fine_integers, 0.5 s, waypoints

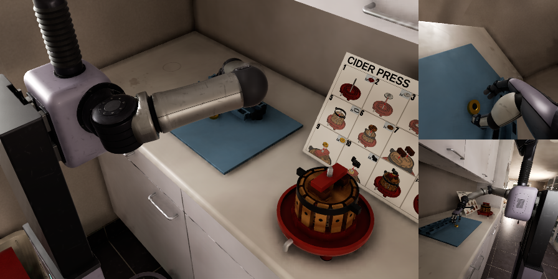R 479 56 49, 1 3 -100, 9 100 3, 44, tips 12 11 105, 20 67 105, 5 68 105, -9 34 56. Base. Camera -231 -887 868, 46 63 -63, 78 -63 -7
47937,5608,4906,1407,31335,516,4397,1226,1090,10475,2011,6743,10549,523,6752,10511,-857,3363,5557,0,0,0

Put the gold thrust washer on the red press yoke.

47916,5793,1872,1410,31338,518,4348,1221,1124,10474,2021,6775,10525,525,6736,10509,-856,3363,5567,6,5,0
